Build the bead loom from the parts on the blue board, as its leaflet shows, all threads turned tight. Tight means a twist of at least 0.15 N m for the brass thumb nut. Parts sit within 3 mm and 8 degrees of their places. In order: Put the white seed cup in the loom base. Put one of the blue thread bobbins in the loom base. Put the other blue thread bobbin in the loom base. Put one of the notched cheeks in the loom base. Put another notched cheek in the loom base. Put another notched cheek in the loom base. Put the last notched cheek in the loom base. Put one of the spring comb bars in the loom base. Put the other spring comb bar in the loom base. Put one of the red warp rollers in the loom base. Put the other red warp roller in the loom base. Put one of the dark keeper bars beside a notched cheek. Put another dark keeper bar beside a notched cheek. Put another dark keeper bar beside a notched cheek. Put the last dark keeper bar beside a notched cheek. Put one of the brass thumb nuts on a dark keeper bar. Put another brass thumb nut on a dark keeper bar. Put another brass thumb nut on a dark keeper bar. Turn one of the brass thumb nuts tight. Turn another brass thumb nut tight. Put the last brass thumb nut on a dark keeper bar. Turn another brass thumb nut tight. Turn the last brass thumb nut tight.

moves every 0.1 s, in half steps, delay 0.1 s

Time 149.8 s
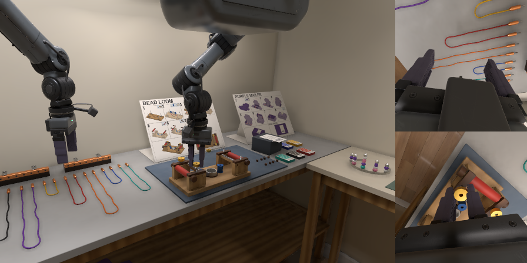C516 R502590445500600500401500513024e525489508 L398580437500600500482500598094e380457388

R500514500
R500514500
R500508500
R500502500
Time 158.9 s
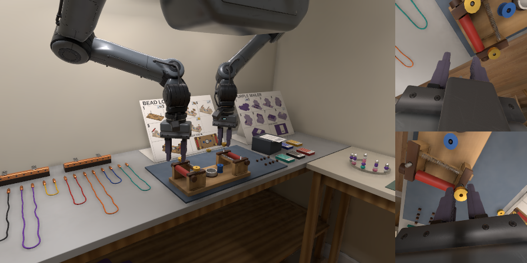C516 R531588496500600500406500534024e579469527 L490585445499600500599501490039e421494433

L574514505500490498500
L550510505500494498500
L522506502500496500500
hold
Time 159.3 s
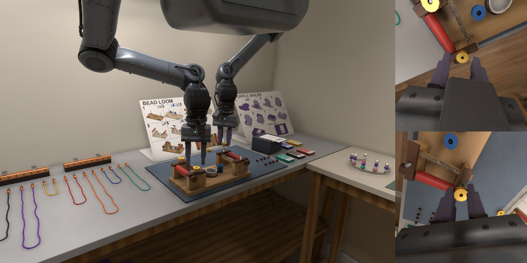C516 R531588495500600500406500534024e579469527 L502588445500600500600500496039e432499436

L500500500
hold
R500502500 L500504500500500500481
R500508500 L500520498
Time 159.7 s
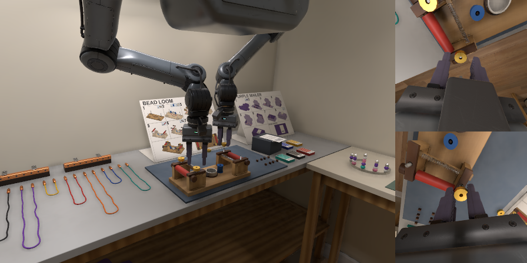C516 R531588495500600500406500534024e579470527 L502588446500600500600500496039e432499436

R500514500 L498536498
R500516500 L498526498
R498514500
R500514500 L500504500
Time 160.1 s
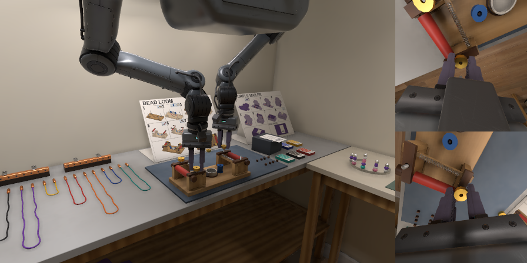C516 R531592495500600500406500534024e578471526 L502593445500600500600500496024e433501434

R500514500
R500508500
hold
hold
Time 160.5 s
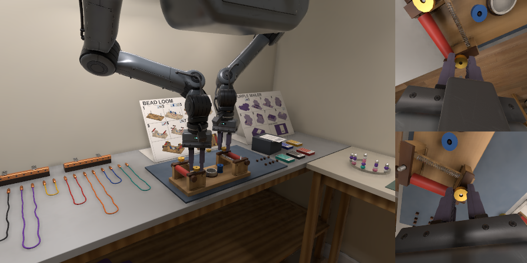C516 R531593495500600500406500534024e577472526 L502593445500600500600500496024e433501434

R500502500500544500500 L500506500500544500500
R500502500500588500500 L500506500500588500500e505468531
R500502500500604500500 L500504500500604500500
R500502500500606500500 L500504500500604500500
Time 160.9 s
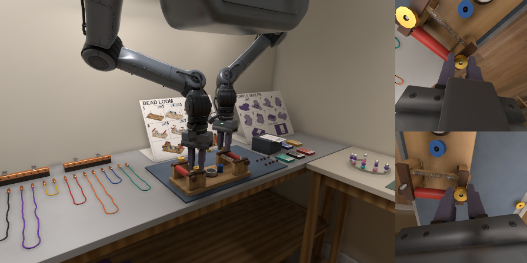C516 R531593495500600500435500576024e581475525 L502593445500600500585500447024e434495439

R500502500500606500500 L500504500500604500500e515462534
R500502500500606500500 L500504500500604500500
R500502500500606500500 L498504500500604500500e510480517
R500502500500608500500 L498504500502604500500e502496502
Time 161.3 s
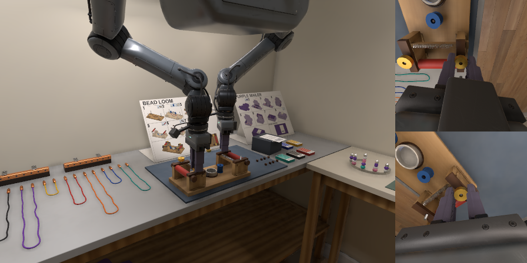C516 R531593496500600500510500600024e586479522 L502593445500600499522499402024e436489445

R500502500500608500500 L498504500502606500500e500500500
R500502498500606500500 L498504502500606500500e500502500
R500502498500606500500 L498502502500604500500e498506496
R500502498500606500500 L498502502500604500500e502500500
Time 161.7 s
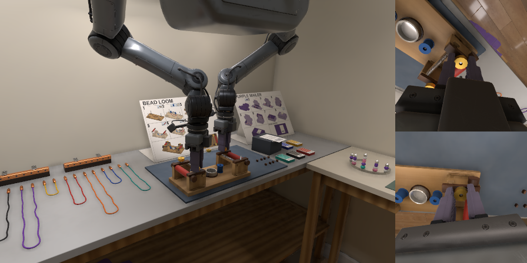C516 R531593496500600500579500562024e589483519 L502593445500600499446500416024e436489445

R500502498500606500500 L500502502502604500500e504496502
R500502498500606500500 L500502502502604500500e500502498
R500502498500606500500 L500502502500604500500e498506496
R500502498500606500500 L500502502500604500500e502498502
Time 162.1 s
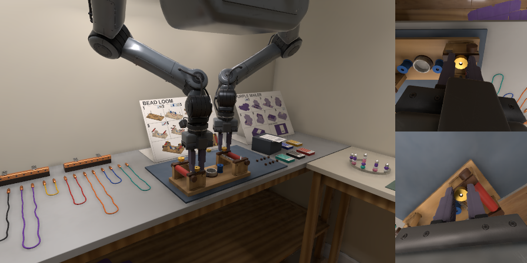C516 R531593496500600500599500486024e592486517 L502593445500600499402500479024e436489445

R498502498500606500500 L500502502500604500500e502496504
R498502498500606500500 L500502502500604498500e498500500
R498502498500606502500 L502502502502604498500e498502498
R498502498500606502500 L502502502502606500500e500502500
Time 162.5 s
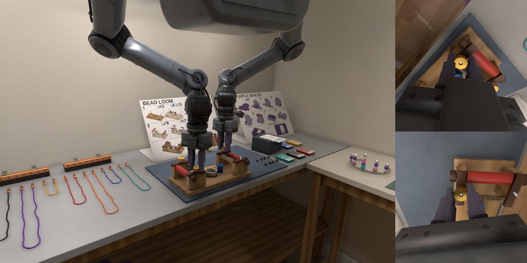C516 R531593496500600501559500419024e595489514 L502593445500600500416500554024e436488445

R498502498498606500500e507510491 L502502502500606500500e502500500
R498502498498606500500 L502502502500604500500e502498502
R498502500500608502500 L502502502500604498500e500500500
R498500500500606502500 L502502502500604498500e496504496
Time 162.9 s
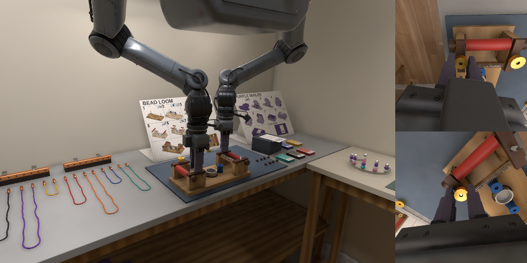C516 R531594495500600500482500402024e597491512 L502593445500600500480500598024e436488445

R498500500500606500500 L502502502500604500500e498506496
R498500500500606500500 L502502500500604500500e504498502
R498500500500606500500 L502502500500604498500
R498500500500598500510 L502502500500598500510
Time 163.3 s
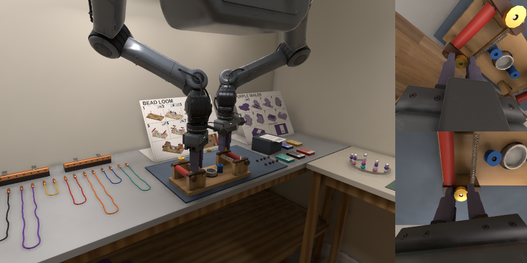C516 R531594495500600500417500445024e598494509 L502593445500600500555500583024e437486446

R498500500500558502507 L502502500500560500507
R498500500500510502500 L502502500500510500500
R498500500500456500500 L502502500500456500500
R500500500500412500500e491488515 L500500500500414500500
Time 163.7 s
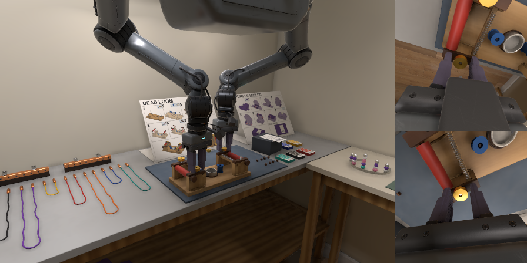C516 R531594495500600500411500454034e599495508 L502593445500600500564500577031e439485448

R500500502500396500500 L498500500500396500500
R502500502500394500500 L500500500500392500500
R502500498500392500500 L500500500500392500500
R500500500500392500500e491484515 L500500500500394500500
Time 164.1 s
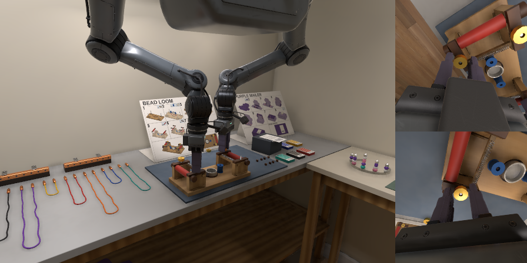C516 R531594495500600500472500404031e597492511 L502593445500600500488500599031e434494440

R500500500500392500500 L500500500500394500500
R500500502500392500500 L500500500500392500500
R500500500500394500500 L500500498500394500500
R500500500500394500500e489484513 L498502500500394502500e498518482
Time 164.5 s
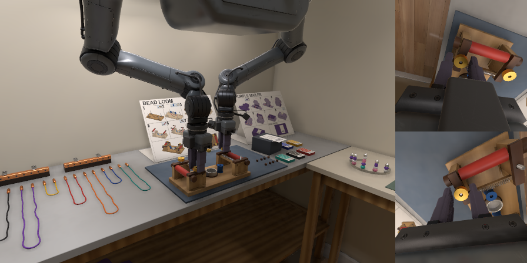C516 R531594496500600500551500414031e595489514 L502593445500600499420501560031e432502433

R500500500500392500500 L500502500500392502500e502504496
R500500502500394500500 L500500500502394500500e500500500
R500500498500394500500 L500500498502394500500e500500502
R498500498500392502500 L500500500500392500500e500500502
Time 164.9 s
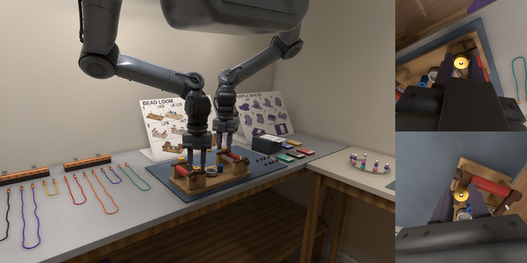C516 R531594495500600500598500479031e592486517 L502593445500600500402500482031e432502432

R500500500500392500500 L500500502500392500500e502500500
R500500500500394500500 L500500500500394500500e500498500
R498500500500394500500 L500500498500394500500e500500500
R502500500500392500500 L500500500500392500500e500500500
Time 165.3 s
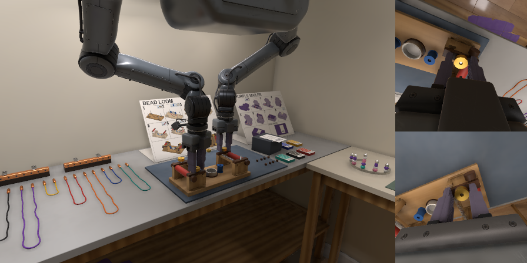C516 R531594495500600500582500557031e589483519 L502593445500600500446500416031e432502432

R500498500500392500500 L500500500500392500500e500500500
R500498500500394500500 L500500500500394500500e500500502
R500500500500394500500 L500500500498394500500e500500500
R500500500500394500500 L500500500500392500500e500500500
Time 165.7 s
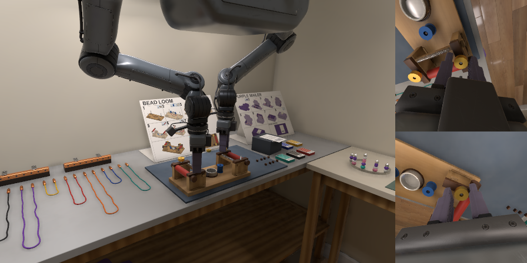C516 R531593495500600500514500599031e586479522 L502593445500600500525500403031e432503432

R500500500500392500500 L500500500500392500500e500498500
R500500500500392500500 L500500500500394500500e500500500
R500500500500394500500 L500500502500394500500e500500500
R500500500500394500493 L500500500500392500493e499512488
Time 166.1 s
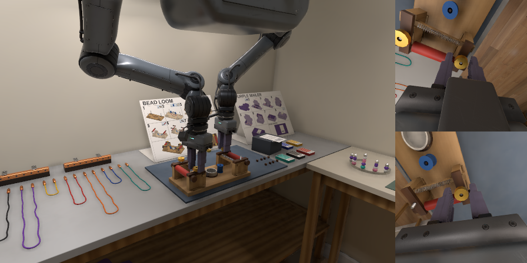C516 R531593495500600500437500578031e581475524 L502593445500600500588500452031e432503432

R500500500500392500500 L500500498500392500500
R500500500500400500500 L500500498500400500500
R500500500500438500500 L500500500500438500500
R500500502500478500495 L500500502500480500495
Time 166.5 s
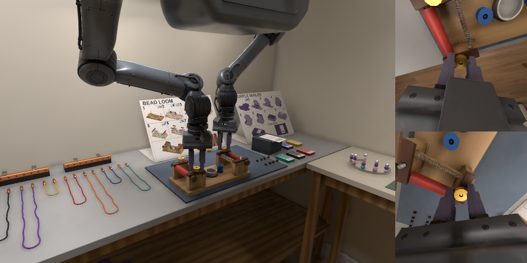C516 R531593495500600500402499522025e577472526 L502593445500600500598500518025e433508426

hold
L500500502500500500500
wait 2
R500500500500546498500 L500500502500544500500e496484518
R500500500500592498500 L500502502500590500500
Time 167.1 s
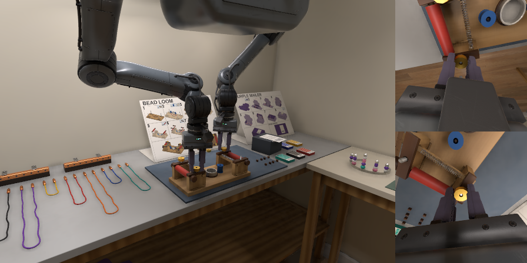C516 R531593495500600500406500534024e578473526 L502593445500600500600500506024e433507428

R500502500500608500500 L500502502500606500500e499466536
R500502500500608502500 L500502502500606500500
R500502500500608500500e521514492 L500500502500606500500
R500500500500608500500 L500500502502606500500
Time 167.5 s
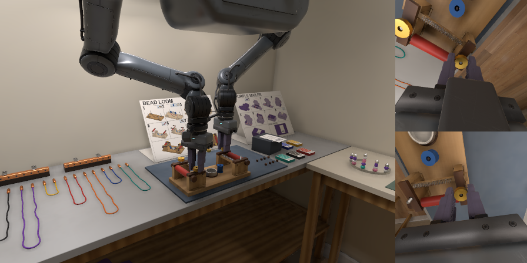C516 R531593495500600500461500592024e583477524 L502593445500600499573500432024e433499435

R500500500500608500500 L502500502502608498500e509460537
R500500500500608500500 L502500502500608500500
R502500500500608500500 L502500502500606500500
R500500498500608500500 L502500502500606500500
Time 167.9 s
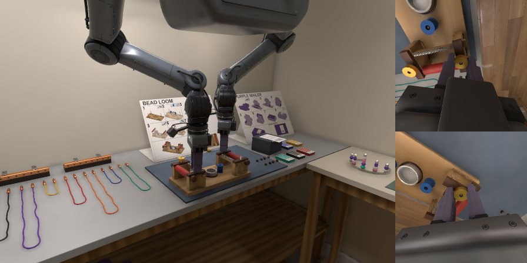C516 R531593496500600500541500591024e587481521 L502593445500600500501500400024e435491443

R500500498500606500500e513512489 L502500500500606500500e508478517
R500500498500608500500 L502500500500606500500e500496502
R500500498500608500500 L502500500500606500500e498504498
R500500498500608500500 L502500500500606498500e498500500
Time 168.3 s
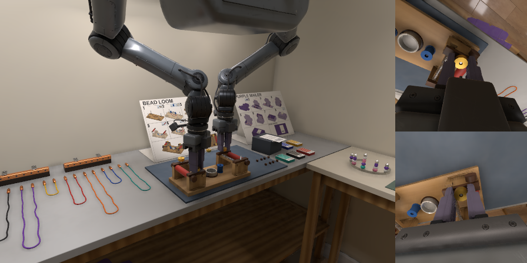C516 R531593496500600500595500532024e590484518 L502593445500600500428499431024e436489445

R500500498500608500500 L500500500500606498500e498498500
R500500498500606500500 L500500500500604500500e500498500
R498500498500606500500 L500500500500604500500e502498502
R498500498500608500500 L500500500500606500500e500498502
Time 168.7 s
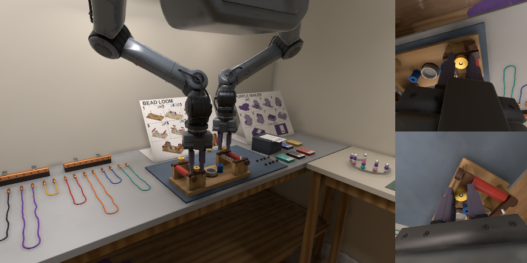C516 R531594496500600500588500452024e593487516 L502593445500600500400500503024e437488445

R498500498500608502500 L500500500500608500500e498502498
R498500498500608502500 L500500500500606500500e496504496
R498500498500608500500 L500500500500606498500e498500500
R498500498500608500500 L500500500500606498500e498498502
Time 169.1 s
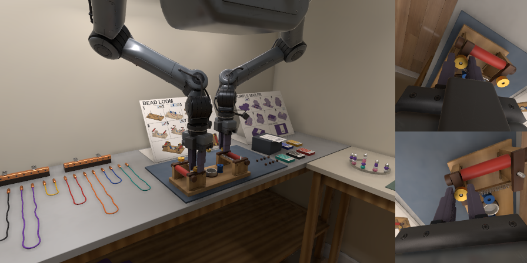C516 R531594496501600500524500403024e595490513 L502594445500600500434500575024e436489445

R498500500500608502500 L500500500500606500500e498502498
R498500500500608502500 L500500500500606500500e502498502
R498500500500608500500 L500500500500606500500e502494504
R498500500500608500500 L500500500500606500500e500500500
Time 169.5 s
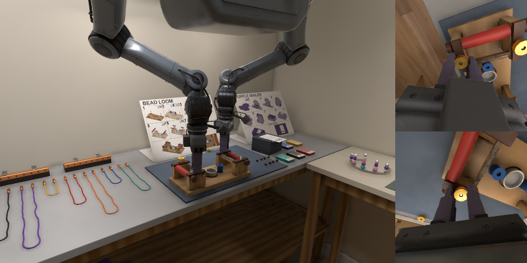C516 R531594495501600500445500416024e597493510 L502594445500600500509500600024e437488445

R498500500500608502500 L500500502500606500500e505490507
R498500500500600502510 L500500502500598500510
R498500500500560500507 L500500502500558500507
R498500500500510500500 L500498502500510500500
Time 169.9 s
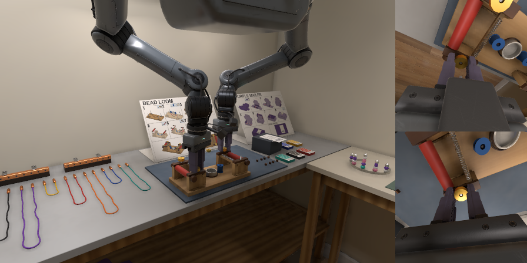C516 R531594495500600500405500469031e599495507 L502594445500600500568500574024e438485448

R500500500500456500500 L500498502500456500500
R502500500500412500500 L500500500500412500500
R500500500500394500500e492484517 L500502498500394500500
R500500500500392500500 L500500500500392500500
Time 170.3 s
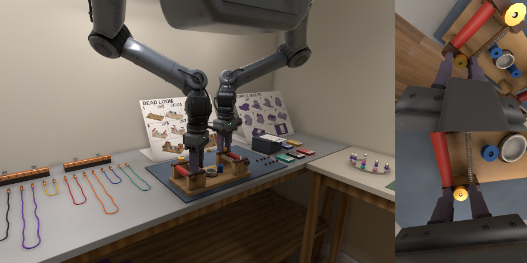C516 R531594495500600500435500424031e598493510 L502593445500600500520500598031e435491443

R500498502500394500500 L500500500500394500500
R500500500498394500500 L500500500500394500500
R500500500500392500500 L500502500500394502500
R502500500500392500500e489484515 L498502500500392502500
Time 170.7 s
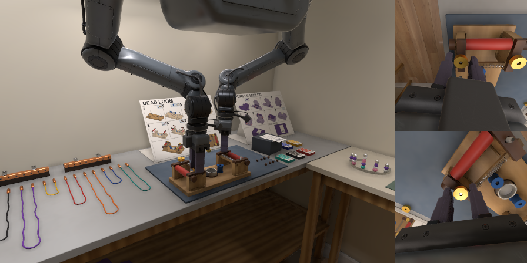C516 R530594495500600500511500401031e596491512 L502593445500600500442500582031e433499436

R502500500500394500500 L500500500500392500500e496524476
R498500502500394500500 L498500500500394500500e497514486
R500500500500394500500 L500500500502394500500e500504496
R500500500500394500500 L500500498500394500500e500504496
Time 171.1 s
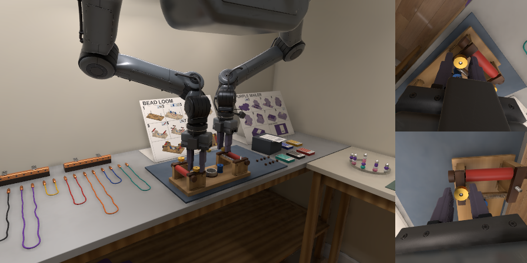C516 R531594496500600500580500440031e593487515 L502594445500600500401500513031e432503432

R500500500500392500500 L502500500500394500500e502504498
R500500500500392500500 L500502500500392500500e502498504
R500500500500394500500 L500500500500392500500e502500500
R498498500500392500500 L500500500500392500500e502502498
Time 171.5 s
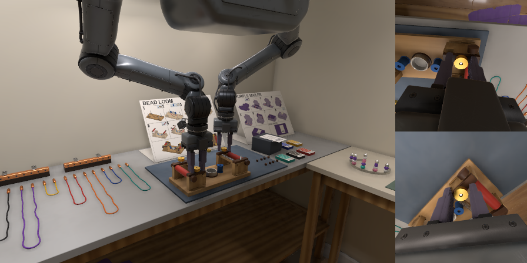C516 R531594496500600500598500518031e591484518 L502594445500600500423500436031e432503432

R498500500500392500500 L500500500500394500500e502496502
R500500500500394500500 L500500500500394500500e502500500
R502500500500394500500 L500500500500392500500e500502498
R500500500498394500500 L500500498498392500500e500498502
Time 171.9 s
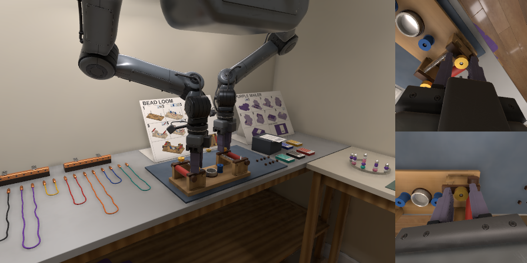C516 R531594495500600500554500584031e588481521 L502594445500600500494500400031e432503431

R500500500498392500500 L500500502500394500500e500500500
R500500502500392502500 L500500502500394500500e500502498
R500500498500392502500 L500500498500392500500e500498502
R500500500500392500500 L500500500500392500500e500502500
